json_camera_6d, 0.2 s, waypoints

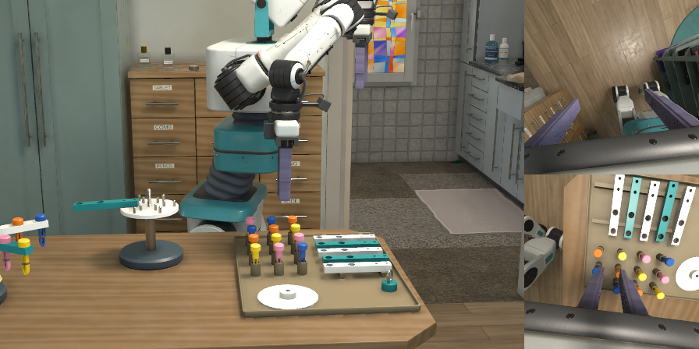R 47 40 1743, -1 97 25, 6 25 -97, 29. L 289 -272 2325, 0 97 25, -20 25 -95, 128. Base. Camera 620, 0 -97 -25
{"right": {"position": [0.047, 0.040, 1.743], "rotation": [0.998, 0.000, 0.057, 0.055, 0.255, -0.965], "gripper": 0.029}, "left": {"position": [0.289, -0.272, 2.325], "rotation": [0.980, 0.048, -0.191, -0.197, 0.250, -0.948], "gripper": 0.128}, "base": [0.000, 0.000, 0.000]}

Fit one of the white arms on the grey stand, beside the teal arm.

{"right": {"position": [0.104, 0.058, 1.753], "rotation": [0.998, -0.019, 0.061, 0.064, 0.254, -0.965], "gripper": 0.029}, "left": {"position": [0.289, -0.272, 2.325], "rotation": [0.980, 0.048, -0.191, -0.197, 0.249, -0.948], "gripper": 0.128}, "base": [0.000, 0.000, 0.000]}
